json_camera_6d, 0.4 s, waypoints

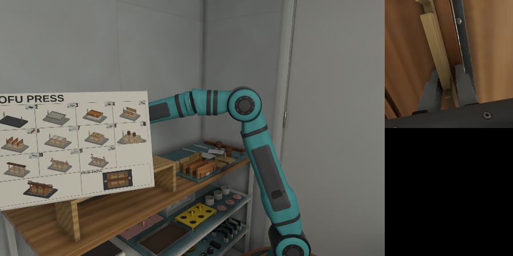R -353 203 1046, 0 98 21, 77 14 -62, 19. Base. Camera 489, 1 -98 -22
{"arm": {"position": [-0.353, 0.203, 1.046], "rotation": [0.634, -0.163, 0.756, 0.773, 0.136, -0.619], "gripper": 0.019}, "base": [0.000, 0.000, 0.000]}

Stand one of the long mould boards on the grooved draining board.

{"arm": {"position": [-0.353, 0.205, 1.047], "rotation": [0.634, -0.163, 0.756, 0.773, 0.136, -0.619], "gripper": 0.000}, "base": [0.000, 0.000, 0.000]}
